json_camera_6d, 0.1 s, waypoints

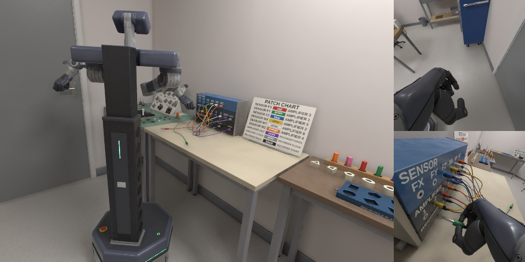R -45 -175 1729, 28 81 51, 66 23 -72, 1, tips 18 36 106, 18 58 107, 7 45 63, -10 43 55, -22 42 51. L -994 -294 1536, -31 73 61, 54 -39 75, 11, tips 17 -28 107, 17 -66 107, 6 -43 74, -10 -41 66, -22 -39 59. Base. Camera 496, 6 -95 -30
{"right": {"position": [-0.045, -0.175, 1.729], "rotation": [0.699, -0.538, 0.472, 0.660, 0.229, -0.716], "gripper": 0.001, "thumb": [0.018, 0.036, 0.106], "index": [0.018, 0.058, 0.107], "middle": [0.007, 0.045, 0.063], "ring": [-0.010, 0.043, 0.055], "little": [-0.022, 0.042, 0.051]}, "left": {"position": [-0.994, -0.294, 1.536], "rotation": [-0.780, -0.563, 0.273, 0.541, -0.387, 0.746], "gripper": 0.011, "thumb": [0.017, -0.028, 0.107], "index": [0.017, -0.066, 0.107], "middle": [0.006, -0.043, 0.074], "ring": [-0.010, -0.041, 0.066], "little": [-0.022, -0.039, 0.059]}, "base": [0.000, 0.000, 0.000]}

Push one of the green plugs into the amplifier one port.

{"right": {"position": [-0.027, -0.161, 1.754], "rotation": [0.697, -0.540, 0.472, 0.663, 0.232, -0.712], "gripper": 0.000, "thumb": [0.021, 0.056, 0.092], "index": [0.023, 0.039, 0.094], "middle": [0.007, 0.045, 0.063], "ring": [-0.011, 0.043, 0.056], "little": [-0.021, 0.042, 0.051]}, "left": {"position": [-0.993, -0.294, 1.535], "rotation": [-0.780, -0.563, 0.273, 0.541, -0.387, 0.747], "gripper": 0.011, "thumb": [0.017, -0.028, 0.107], "index": [0.017, -0.066, 0.107], "middle": [0.006, -0.044, 0.075], "ring": [-0.010, -0.041, 0.065], "little": [-0.022, -0.039, 0.059]}, "base": [0.000, 0.000, 0.000]}
